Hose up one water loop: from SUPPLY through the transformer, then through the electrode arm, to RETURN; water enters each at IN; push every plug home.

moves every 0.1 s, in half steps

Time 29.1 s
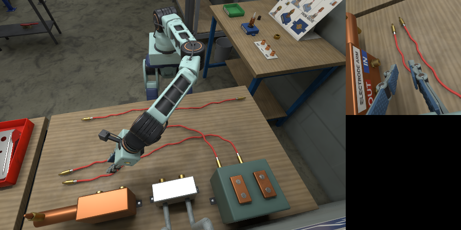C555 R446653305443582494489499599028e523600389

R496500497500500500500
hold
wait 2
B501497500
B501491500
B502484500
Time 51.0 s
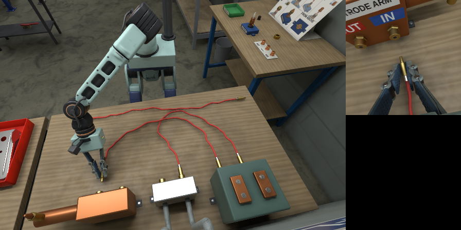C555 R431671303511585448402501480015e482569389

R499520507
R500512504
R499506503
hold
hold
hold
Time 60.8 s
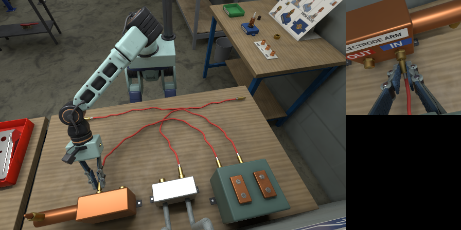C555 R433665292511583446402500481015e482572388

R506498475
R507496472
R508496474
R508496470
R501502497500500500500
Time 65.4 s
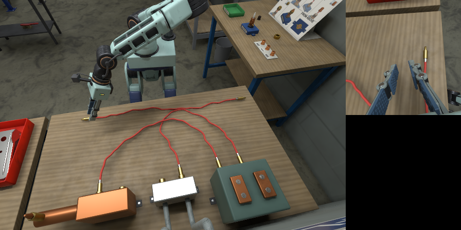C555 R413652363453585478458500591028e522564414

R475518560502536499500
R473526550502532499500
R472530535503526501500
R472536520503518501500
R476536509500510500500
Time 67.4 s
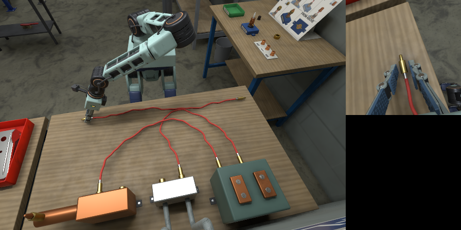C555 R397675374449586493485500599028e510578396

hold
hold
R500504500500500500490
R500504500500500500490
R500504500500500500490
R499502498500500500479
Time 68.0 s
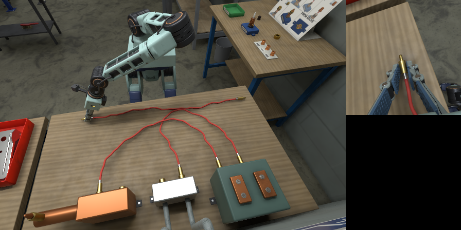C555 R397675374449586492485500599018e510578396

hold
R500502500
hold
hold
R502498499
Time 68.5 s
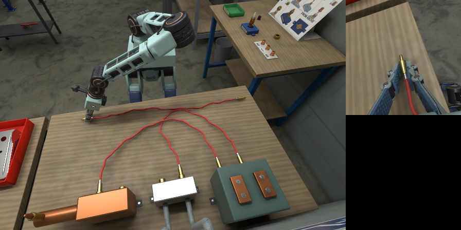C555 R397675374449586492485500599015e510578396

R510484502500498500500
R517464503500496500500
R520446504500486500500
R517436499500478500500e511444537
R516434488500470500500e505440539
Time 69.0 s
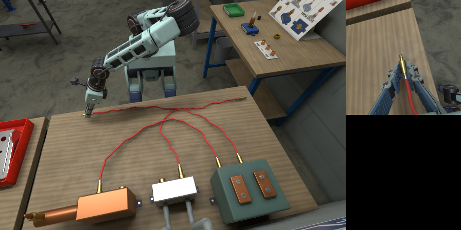C555 R400665374450586487475500597015e513569403

R521442475500466500500e501444539
R531460457500464500500
R541476445500464500500
R544490439500464500500
R548496438500464500500
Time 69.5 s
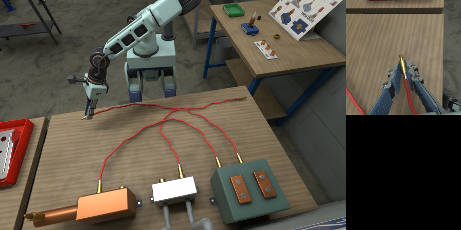C555 R410655362457586471444500583015e513558412

R547498440500464500500
R548498438499462498500e491482509
R546498438499462498500
R545500441499464498500
R547500440500464500500
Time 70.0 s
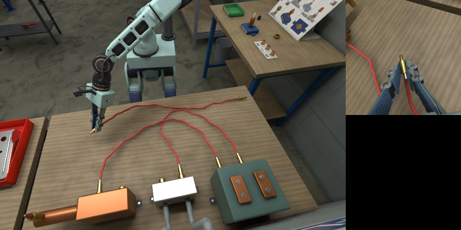C555 R422655346469586459420500560015e511553414

R549500439500464500500
R547498440499464498500
R547498440497462499500e486500489
R547500440497462499500
R549500439500464500500
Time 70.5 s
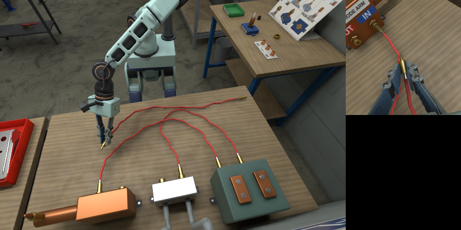C555 R436655330485586451404500529015e508553411

R547500440500464500500
R547502440500464500500
R545506441499464498500
R542512443499464498500
R535524448497466499500e479530466
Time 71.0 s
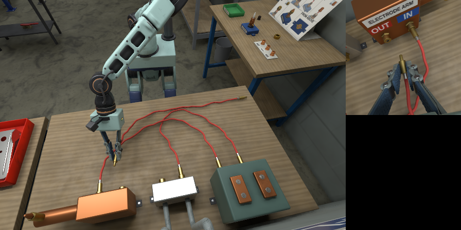C555 R448656314502586449400500495015e502557405

R525534455497472499500
R515536462500482500500
R509530467500492500500
R505520473
R503508479
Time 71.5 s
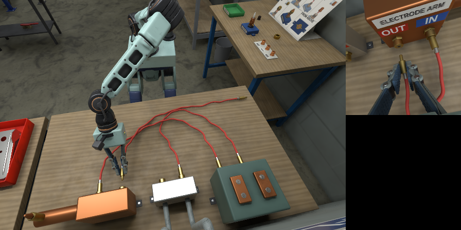C555 R453665304510586450402500481015e499565397

R501502488
hold
R500500500
hold
R502500499500498500500
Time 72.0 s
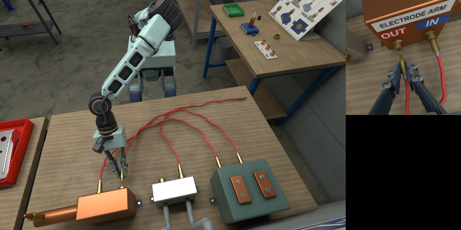C555 R453665302510586449402500481015e499566396

R502498495
R500498491
R501498488503498501500
R501498488
R501498488
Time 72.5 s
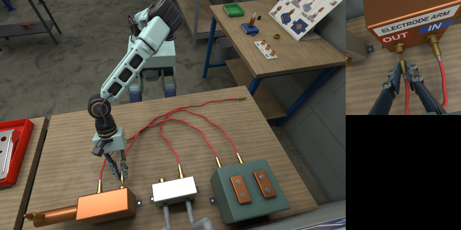C555 R453664300510586451402500480015e498567395

R502500490
R502500490
R502500490
R501500488
R503498488
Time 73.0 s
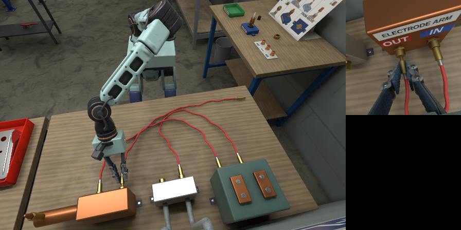C555 R454665297510587451402500480015e497569394

R503498488
R504498485
R505498482
R503498483
R504498480
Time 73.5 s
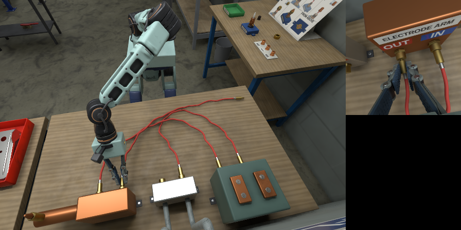C555 R454665295510587452402500480015e497570393

R505498478
R506498475
R507498477
R507496472
R507496468
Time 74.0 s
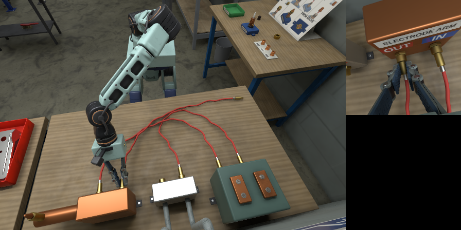C555 R454665294510588453402500480016e496572392

R507496468
R501504497500500500500
hold
hold
hold
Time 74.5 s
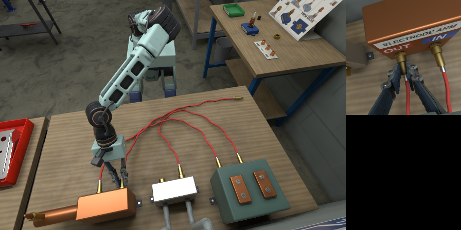C555 R454665294509588453402500480015e496572392

hold
hold
R500502500
R498502505
hold
hold
R500498500500500500500
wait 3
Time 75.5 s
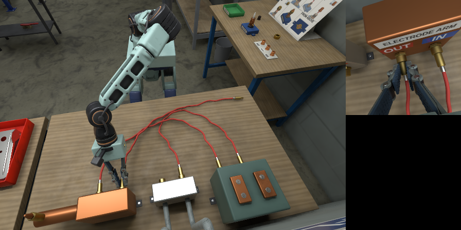C555 R454665294510588453402500480015e496572392

R500500500500500500514
R500500500500500500513
hold
hold
R499498503
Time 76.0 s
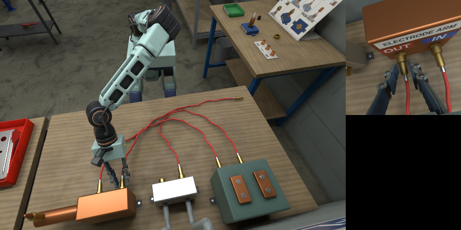C555 R454665294510588453402500480028e496572392

R499486512
R498472523500498500500
R504456538500494500500
R517446550500488500500
R538452562502482499500
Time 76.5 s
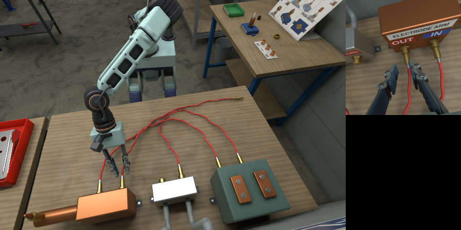C555 R456655303512587453403500474028e498563398

R559464569502476499500
R573480572502474499500e531452556
R581492573500472500500
R583500569502472499500
R584502566502474499500
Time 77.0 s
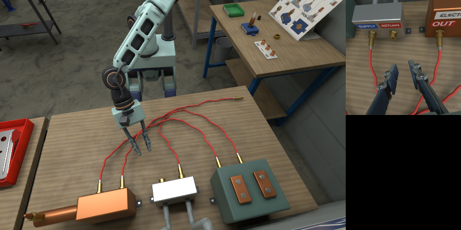C555 R474651320523587456411500454028e504549413

R583502567502474499500
R583502569502472499500e518470551
R583500567502472499500e518474551
R584500566502474499500e511474552
R583502569502474499500e507472552
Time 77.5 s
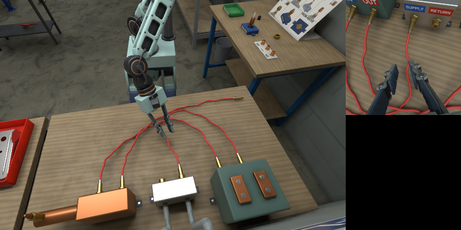C555 R499651341534587464427500432028e508541428

R583502569502474499500e504474551
R583500567502474499500e502478547
R583500567499474498500e500480547
R583500567499472498500e499482545
R583502569502472499500
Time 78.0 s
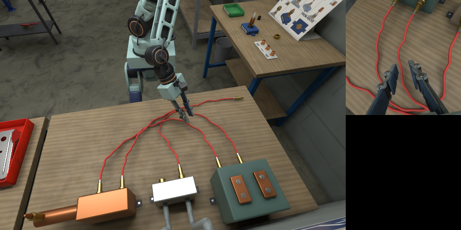C555 R521651360542587473446500416028e509534442

R583500567502474499500
R581500568501474497500
R583500567499474498500
R583500567500474500500e505494533
R583502569502474499500e509498533
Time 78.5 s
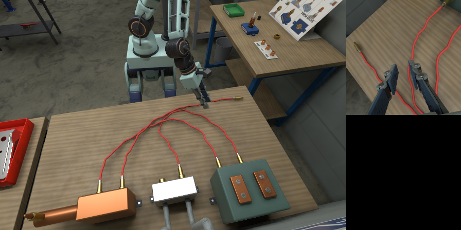C555 R541652377547587483465500406028e507530452

R583500567501474497500e507498528
R580500566499474498500e506498526
R583500569499472498500e509502524
R584506566500474500500
R583514563502474499500
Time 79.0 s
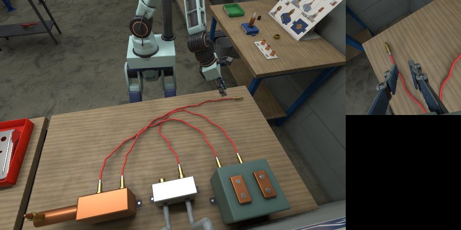C555 R565653397550586496491500400028e510531460

R576524553501476497500
R566532542499480498500
R550536525499488498500e542528500
R535536512501494497500e540530496
R524530504502496499500
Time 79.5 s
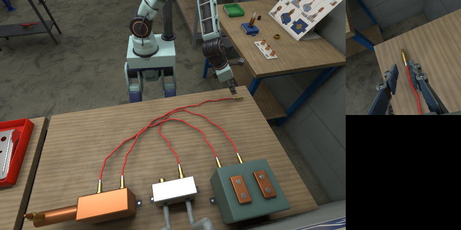C555 R579662406551586503505501400028e521538461

R513520500
R506512499
hold
R500500500
hold
R500500500
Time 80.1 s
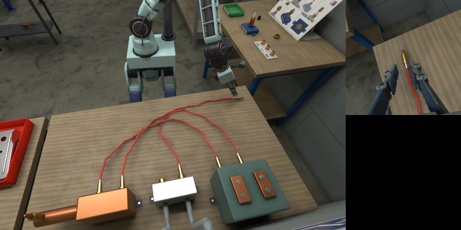C555 R581664406551586503505501400028e523540460

R506510499
R514522496499500498500
R520534495
R525540497497500499500
R524538500
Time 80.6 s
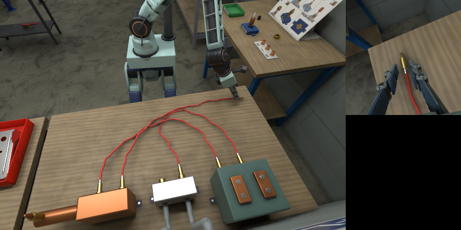C555 R586671405552586503506500400028e528545458

R518530500
R511520499
R508512498
hold
hold
R500500500500500500471
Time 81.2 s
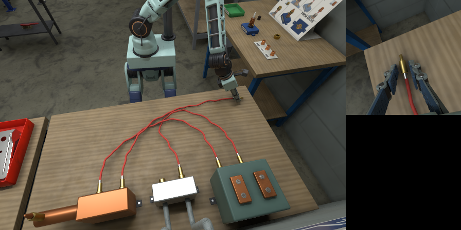C555 R588675405552586502506499400028e532549457

hold
hold
hold
hold
hold
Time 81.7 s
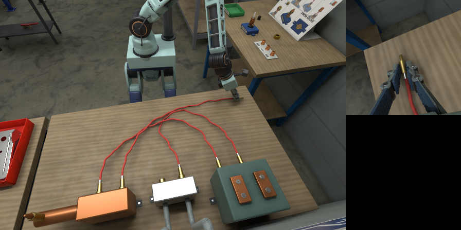C555 R588675405552586502506499400016e532549457

hold
R492486502500502500500
R483468501500504500500
R479444499500508500500e466462521
R480426496500514500500e455452530
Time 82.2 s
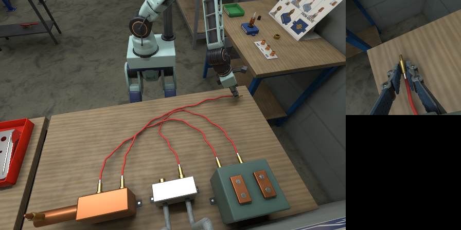C555 R586671405552585501503499400015e527544459

R471426481500522500500
R453438460501528502500
R438460443503530501500
R426482433502530499500
R420496429500530500500e485494483
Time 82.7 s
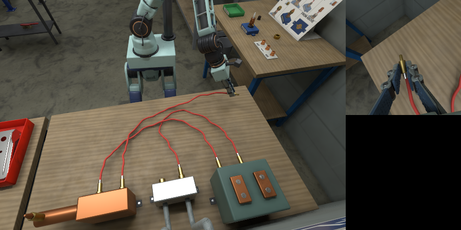C555 R572655393551585489478500403015e515534460

R418498428498530501500e491498482
R418500430499530503500e494500478
R420500429500530500500e495502476
R418502428501532502500
R421500431501532502500
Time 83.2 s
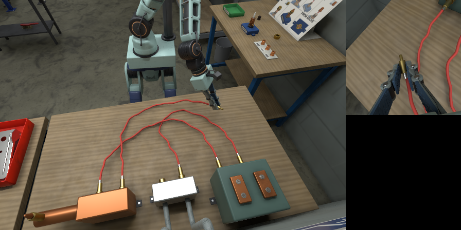C555 R552655376546585476454500411015e513534454

R420500429498532501500
R420500429498530501500
R418500430501530502500e509514467
R418500430501530502500e512518465
R420500429498530501500e509518463
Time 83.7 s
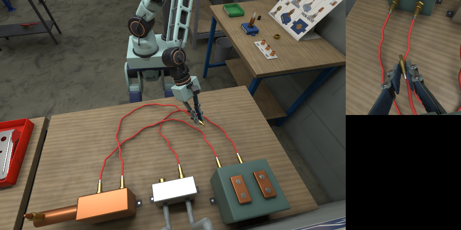C555 R530655356537586465430500429015e515537445

R419500432498530501500e505518460
R418500430498532501500e505522458
R421500431500530500500e504524456
R419498432500530500500e503526454
R419500432498530501500
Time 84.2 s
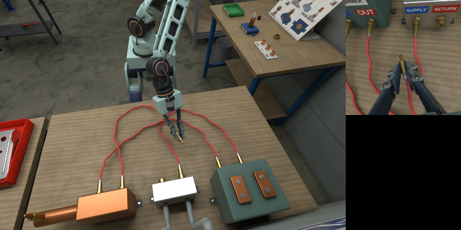C555 R509655337525586456413501451015e516543432

R421504431498530501500
R422508428498532501500
R439522436500528500500
R459536446498522501500
R481540456498514501500
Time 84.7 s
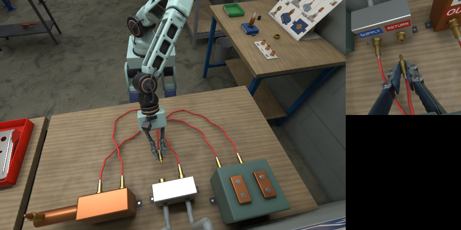C555 R489660317511586450402500478015e516554418

R499532465e511540471
R507520472498502501500
R505510478
R503502488
R500502496
